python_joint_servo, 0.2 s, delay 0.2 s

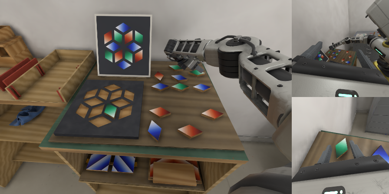R joints 83 34 -109 39 -128 83 108, 574 -540 58, -3 -79 -62, -100 4 0, 57. L joints 74 42 -12 88 -48 86 -47, 402 184 503, -3 -100 -7, -93 5 -37, 110. Torso joints 414. Base. Head -25 43. Camera 115 -35 433, 66 -31 -68, -42 -91 0
right.servo_j([1.457, 0.598, -1.897, 0.685, -2.230, 1.454, 1.884])
right.gripper.move(0.057)
left.servo_j([1.293, 0.730, -0.214, 1.541, -0.831, 1.507, -0.819])
left.gripper.move(0.110)
torso.move(0.414)
base.move(0.000, 0.000, 0.000)
head.move(-0.433, 0.752)

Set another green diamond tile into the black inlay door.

right.servo_j([1.426, 0.567, -1.892, 0.599, -2.224, 1.417, 1.862])
